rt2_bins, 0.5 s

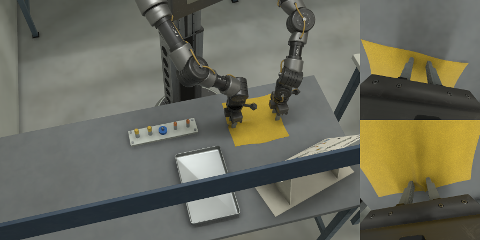R 456 -51 13, 0 0 -100, 95 -32 0, 31. L 525 151 13, 1 0 -100, 95 -32 0, 32. Base. Camera 1291 -766 1690, -49 25 -84, 50 87 -3

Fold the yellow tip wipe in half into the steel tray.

0 127 126 128 128 128 129 240 127 126 128 128 128 128 231 128 128 128
